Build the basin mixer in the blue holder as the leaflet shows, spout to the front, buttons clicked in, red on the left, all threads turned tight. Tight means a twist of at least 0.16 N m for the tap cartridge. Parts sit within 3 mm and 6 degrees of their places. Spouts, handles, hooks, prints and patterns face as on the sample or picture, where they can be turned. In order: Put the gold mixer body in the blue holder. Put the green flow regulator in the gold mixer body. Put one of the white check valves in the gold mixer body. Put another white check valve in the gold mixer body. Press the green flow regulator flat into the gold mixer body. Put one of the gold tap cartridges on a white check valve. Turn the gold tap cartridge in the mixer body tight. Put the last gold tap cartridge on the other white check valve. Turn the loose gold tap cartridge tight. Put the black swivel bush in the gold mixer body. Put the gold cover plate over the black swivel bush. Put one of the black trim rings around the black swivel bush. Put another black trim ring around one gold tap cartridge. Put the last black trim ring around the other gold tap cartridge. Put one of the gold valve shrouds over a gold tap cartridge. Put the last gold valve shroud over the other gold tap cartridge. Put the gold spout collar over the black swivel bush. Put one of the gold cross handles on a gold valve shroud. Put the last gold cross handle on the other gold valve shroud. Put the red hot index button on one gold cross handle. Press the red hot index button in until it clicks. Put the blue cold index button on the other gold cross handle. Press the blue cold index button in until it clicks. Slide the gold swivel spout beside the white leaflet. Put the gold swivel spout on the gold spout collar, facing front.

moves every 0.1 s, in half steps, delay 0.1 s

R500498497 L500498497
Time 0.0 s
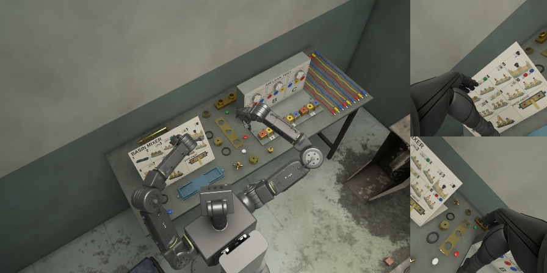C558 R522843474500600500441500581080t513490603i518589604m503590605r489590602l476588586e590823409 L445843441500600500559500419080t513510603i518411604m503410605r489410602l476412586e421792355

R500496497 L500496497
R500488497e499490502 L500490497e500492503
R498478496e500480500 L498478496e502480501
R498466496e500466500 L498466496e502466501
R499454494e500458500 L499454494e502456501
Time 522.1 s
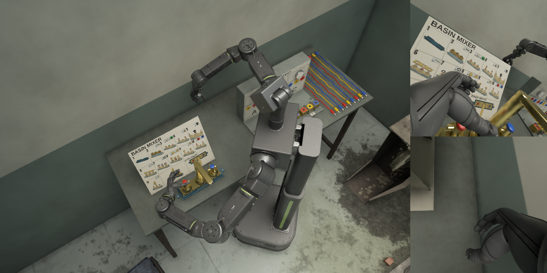C558 R465872534545589500414543527034t513516604i520563606m506563605r492534555l482533550e533805560 L442877416577529557561497421075t513504604i518417605m504417605r490416602l477417588e485846337

L479482468
L490490484500496500500
hold
hold
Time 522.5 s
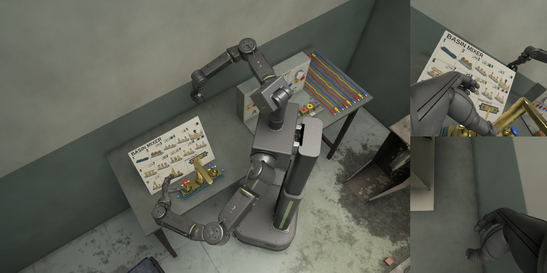C558 R465872534545589500414543527034t513516604i520563606m506563605r492534555l482533550e533805560 L436873408572529563567497426075t513504604i518417605m504417605r490416602l477417588e486843335

hold
hold
hold
L503500500
L504500501
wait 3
L514506514500504500500t500496500i500503500m500503500r500504500l500502501
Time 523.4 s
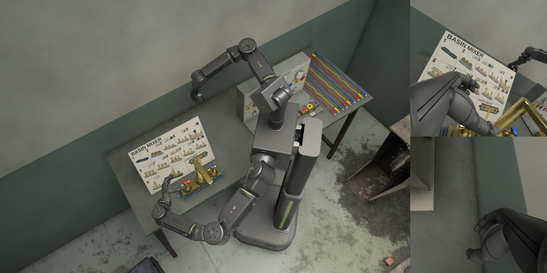C558 R465872534545589500414543527034t513516604i520563606m506563605r492534555l482533550e533805560 L436873408572529563567497426075t513504604i518417605m504417605r490416602l477417588e486843335

L527514530500506500500t500494500i500505500m500505500r500506500l500504502
L542522547500510500500i500505500r500506500
L549526554500514500500t500495500i500505500m500505500r500506500l500504502
L555528559500516500500t500494500i500505500m500505500r500506500l500504502
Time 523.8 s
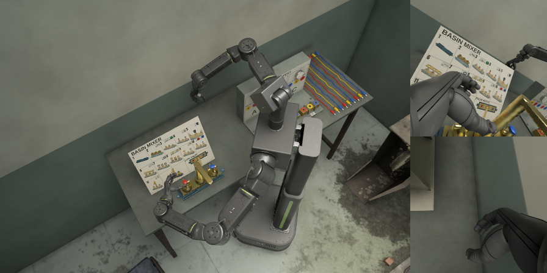C558 R465872534545589500414543527034t513516604i520563606m506563605r492534555l482533550e533805560 L438875411573529562565496424067t513500604i518421605m504420605r490421602l477419589e486845336

L558528559500518500500t500494500i500505500m500505500r500506500l500504502
L562528554500516500500t500495500i500505500m500505500r500506500l500504501
L564526548502516501500t500495500i500505500m500505500r500505500l500505501e496516515
L562522542502514501500t500495500i500505500m500505500r500505500l500504500
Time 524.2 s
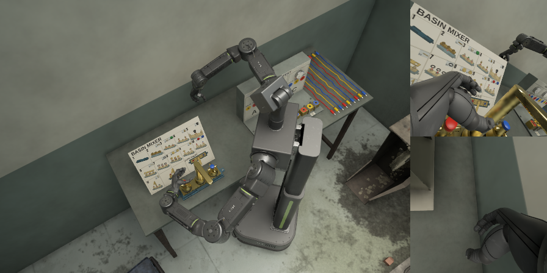C558 R465872534545589500414543527034t513516604i520563606m506563605r492534555l482533550e533805560 L449880422580529554557496418053t513493604i518427605m504427605r490429602l477425592e485849339

L555518534500512500500i500505500m500505500r500505500l500501499
L538512520t500496500i500505500m500505500r500505500l500499499
Lt500496500i500505500m500505500r500505500l499498498
L506500502t500496500i500505500m500505500r500505500
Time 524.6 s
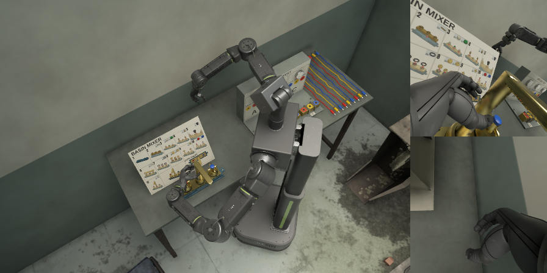C558 R465872534545589500414543527034t513516604i520563606m506563605r492534555l482533550e533805560 L458884428583528548550497414042t513488604i518433605m504433605r490435602l478432593e486850340

Lt500496500i500505500m499505500r500505500
Lt500496500i500505500m499505500r500504500l500502499
Lt500499500i500505500m500505500r500504500l500505500
Lt500501500i500505500m500505500r500504500l500506500
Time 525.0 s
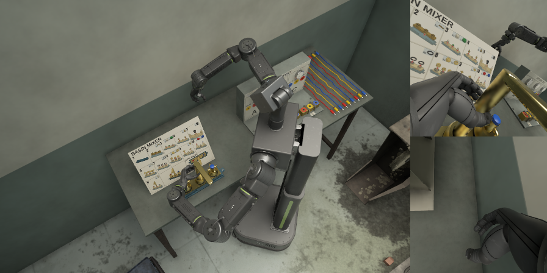C558 R465872534545589500414543527034t513516604i520563606m506563605r492534555l482533550e533805560 L459884429583528547550497414033t513485605i518439605m503439605r490441602l477431592e486851340

Li500505500m500505500r500504500l500506500
Li500505500m500505500r500504500l500505500
Li500505500m500505500r500504500l500505500
Lt500499500i500502500m500501500r500505500l500506500
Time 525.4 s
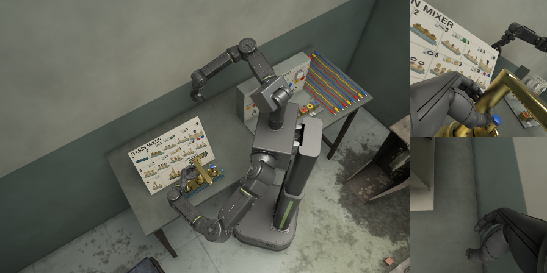C558 R465872534545589499414543527034t513516604i520563606m506563605r492534555l482533550e533805560 L459884429583528547550497414028t513486605i518445606m503444605r490445602l477438592e486851340

Lt501489499i500504499m500502499l500510500
Lt501480496i499507497m500503498
Lt502475493i499510496m500505497r500503499
Li499511496
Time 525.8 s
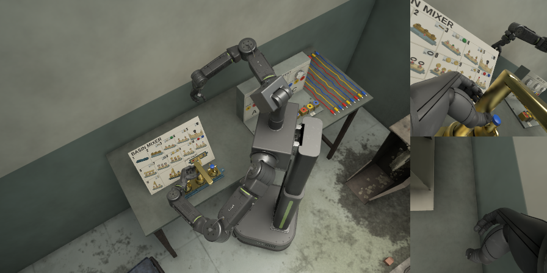C558 R465872534545589500414543527034t513516604i520563606m506563605r492534555l482533550e533805560 L459884429583528547550497414025t513485605i518447605m503446605r490448602l476448592e486851340

Lt502476494i500513496m501508498r500504498l500502500
hold
L503500500500502500500
L503500500500508500500t502476493r500503499
L503500502500514500500
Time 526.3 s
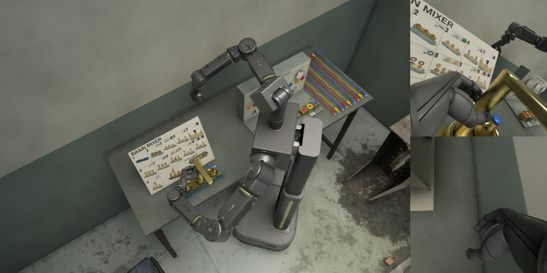C558 R465872534545589500414543527034t513516604i520563606m506563605r492534555l482533550e533805560 L459884429584528547550497413024t513483605i519447605m504446606r489448602l476451592e486851340

L503500502500512500500
L502500501500508500500
hold
hold
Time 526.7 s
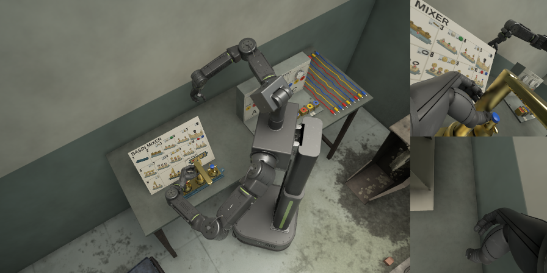C558 R465872534545589500414543527034t513516604i520563606m506563605r492534555l482533550e533805560 L459884429586528542544497410024t513483605i519447605m504446606r489449602l476451592e484851342

hold
Lt500488498i499506498m500504499r500501500
Lt500501500i500501500m500501500r500501500
Li500499500m500499500r500499500l500499500
Lt500501500i500498500m500498500r500498500l500498500
Lt500501500i500497500m500497500r500497500l500497500
Lt500502500i500497500m500497500r500496500l500496500
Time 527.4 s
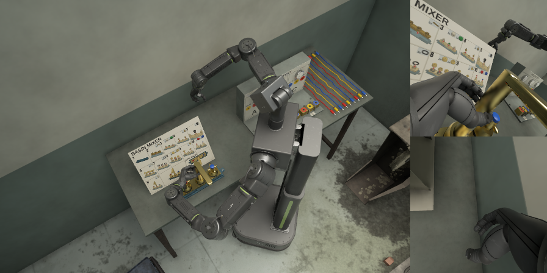C558 R465872534545589499414543527034t513516604i520563606m506563605r492534555l482533550e533805560 L459884429586528541544497410028t513486605i519445606m504445606r489447602l476450592e484851342

Lt500505500i500490500m500491500r500489500l500489500
Lt500509500i500486500m500486500r500487501l500483501
Lt499512500i499482500m500483500r500482501l500478500
L503498500t499515499i499482499m500482499r500482500l500482498
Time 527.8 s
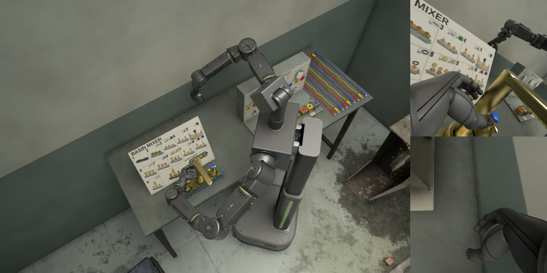C558 R465872534545589499414543527034t513516604i520563606m506563605r492534555l482533550e533805560 L459884429586528541544497410046t513492605i519434606m504433606r489435602l476435593e484851342

Li499486499m500486499r500484499l501487497
Lt500506500r500490499l501492497
Li500497500l500495498
hold
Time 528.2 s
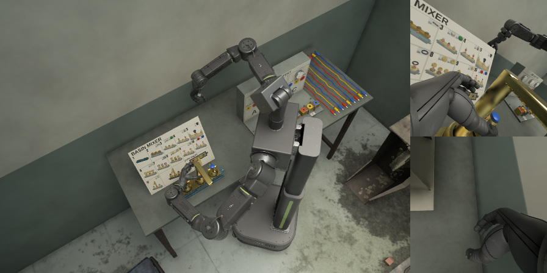C558 R465872534545589500414543527034t513516604i520563606m506563605r492534555l482533550e533805560 L459884429586528541544497410075t512505604i518417605m504417605r489418602l477419589e484851342

hold
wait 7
L494496495500498500500
L476490486500494500500
L456484475500488500500
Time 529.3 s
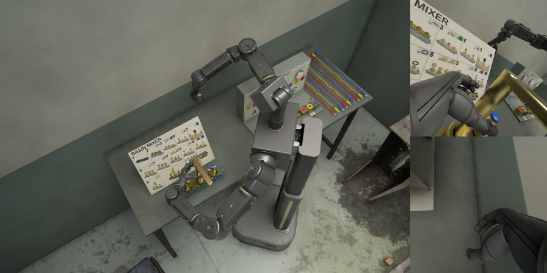C558 R465872534545589500414543527034t513516604i520563606m506563605r492534555l482533550e533805560 L458884429586528542544497410075t513505605i518417605m504417605r489417602l476417588e484851342

L443478465500484500500
L438474456500482500500
L440470450500480500500
L445468443500478500500
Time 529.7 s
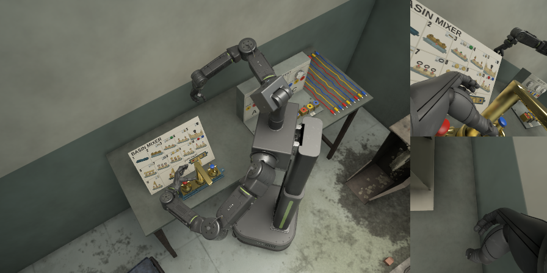C558 R465872534545589499414543527034t513516604i520563606m506563605r492534555l482533550e533805560 L449881424583528548551497414075t513505605i518417605m504417605r489417602l476417588e483850341

L450466437500478500500e507472475
L455468438500480500500
L461470443500484500500
L473478458500488500500
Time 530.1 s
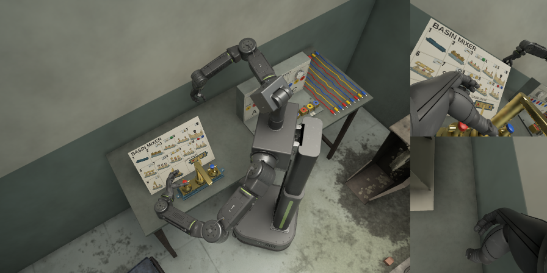C558 R465872534545589499414543527034t513516604i520563606m506563605r492534555l482533550e533805560 L441876415577528557561497421075t513505605i518417605m504417605r489417602l476417588e485845337

L486486476
hold
hold
hold
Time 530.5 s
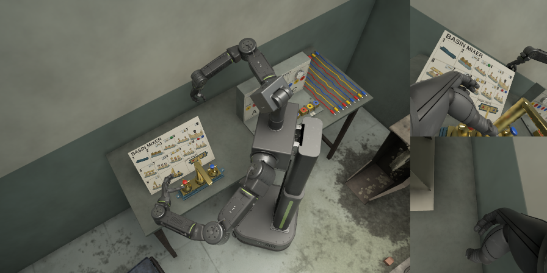C558 R465872534545589500414543527034t513516604i520563606m506563605r492534555l482533550e533805560 L436873409573528562566497425075t513505605i518417605m504417605r489417602l476417588e485843336

hold
hold
hold
hold
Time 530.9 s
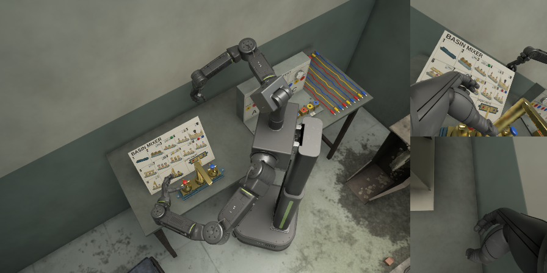C558 R465872534545589500414543527034t513516604i520563606m506563605r492534555l482533550e533805560 L436873409573528562566497425075t513505605i518417605m504417605r489417602l476417588e485843336

hold
hold
hold
hold
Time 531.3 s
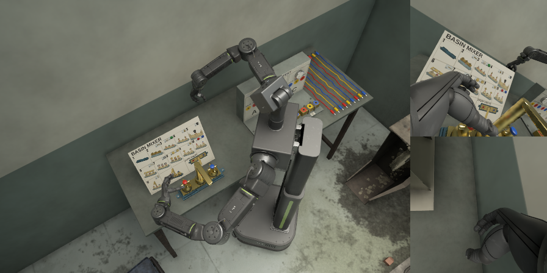C558 R465872534545589500414543527034t513516604i520563606m506563605r492534555l482533550e533805560 L436873409573528562566497425075t513505605i518417605m504417605r489417602l476417588e485843336

done
